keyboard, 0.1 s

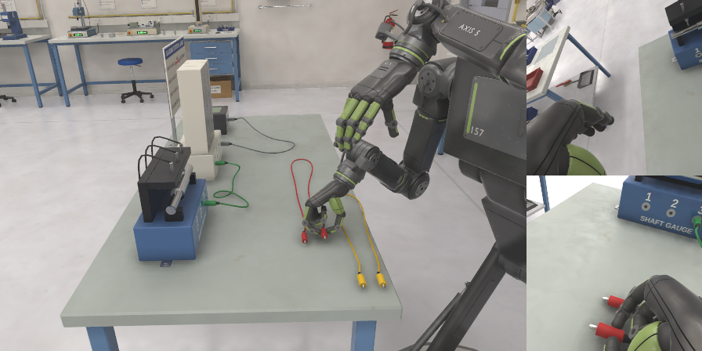R 127 558 863, 0 89 -45, -100 1 3, 2, tips 18 34 106, 18 57 108, 7 44 64, -10 41 58, -22 41 53. L 181 258 724, 0 100 0, 91 0 41, 96, tips 15 12 123, 21 -106 124, 4 -106 125, -13 -107 122, -28 -104 102. Base. Camera 1446, -1 41 91, 100 3 0

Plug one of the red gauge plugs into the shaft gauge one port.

R> a2 r8 e3 x2 middle 0 0 -1 ring -1 1 -2
